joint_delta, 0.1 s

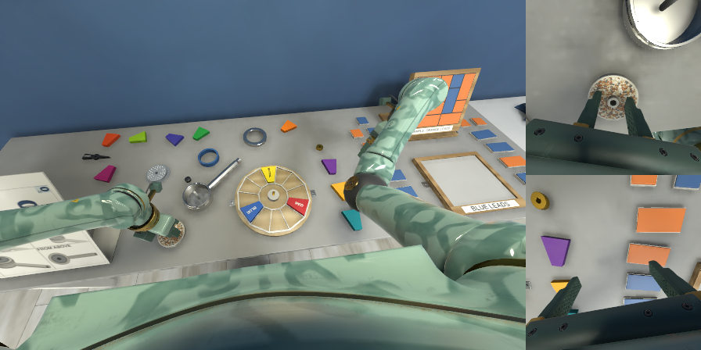R joints 45 1 40 85 88 155 52, 471 -451 921, 1 0 -100, 29 -96 1, 110. L joints 64 64 -99 129 78 -85 76, 294 259 848, 0 -1 -100, -37 -93 1, 38. Torso joints 373. Base. Camera 122 -8 1395, 52 -7 -85, -12 -99 0

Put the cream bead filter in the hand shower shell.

L498501500500497502500500 B500500500
